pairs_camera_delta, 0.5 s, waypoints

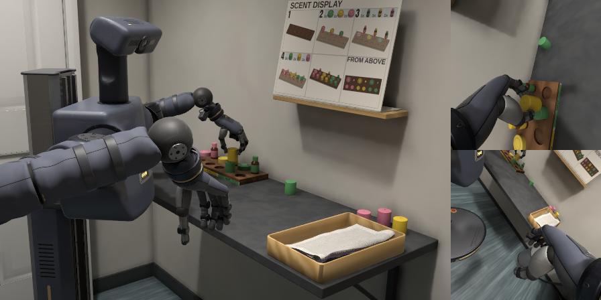R -54 150 938, -2 97 24, 48 -20 85, 62, tips 15 9 125, 21 85 125, 4 85 126, -13 86 122, -27 88 109. L 25 1 1815, 2 89 46, -99 -5 13, 32, tips 15 -25 124, 23 -72 125, 6 -72 125, -11 -42 56, -22 -42 51. Base. Camera 1342, 1 -97 -24

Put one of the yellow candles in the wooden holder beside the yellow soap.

R: position x=+0 y=+0 z=+0 rotation rx=+0.1 ry=-0.1 rz=+0.0 grip=+1 thumb thumb_x=+0 thumb_y=+0 thumb_z=+0 index index_x=+0 index_y=+0 index_z=+0 middle middle_x=+0 middle_y=+0 middle_z=+0 ring ring_x=+0 ring_y=+0 ring_z=+0 little little_x=+0 little_y=+0 little_z=+0 | L: position x=-81 y=-14 z=+102 rotation rx=+0.2 ry=-2.1 rz=-0.5 grip=-15 thumb thumb_x=+1 thumb_y=-11 thumb_z=-3 index index_x=-1 index_y=+5 index_z=-1 middle middle_x=+0 middle_y=+5 middle_z=-2 ring ring_x=+0 ring_y=+0 ring_z=+0 little little_x=+1 little_y=+1 little_z=+1 | base forward=+0 left=+0 turn_left=+0.0
